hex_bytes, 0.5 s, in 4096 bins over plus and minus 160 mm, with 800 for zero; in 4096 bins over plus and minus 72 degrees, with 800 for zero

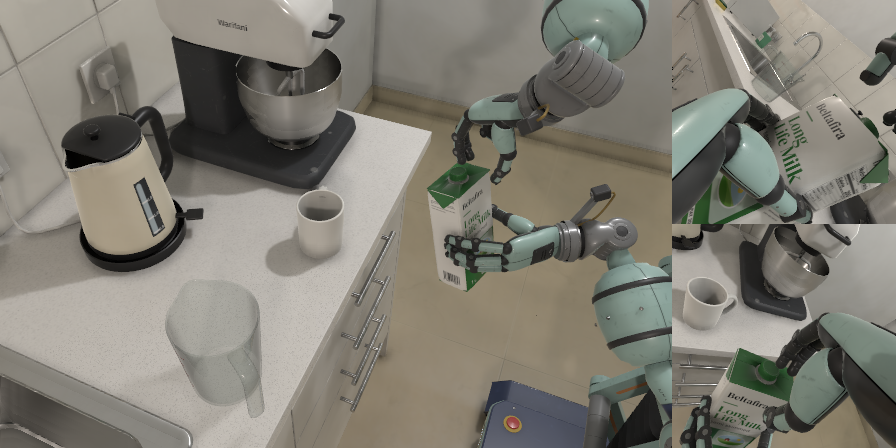R 215 550 661, 1 100 0, -59 1 81, 45, tips 15 17 124, 24 77 125, 6 76 126, -10 40 66. L 216 668 655, -79 9 61, 61 0 79, 85, tips 14 2 125, 21 -100 126, 2 -96 127, -14 -97 123. Camera 761, 0 71 70, 100 0 0

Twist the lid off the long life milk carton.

8127FF82480080080088D8008008008008008008008008008008008008198097BA7FF9247FB4548008008007EF80E801800800800800800800
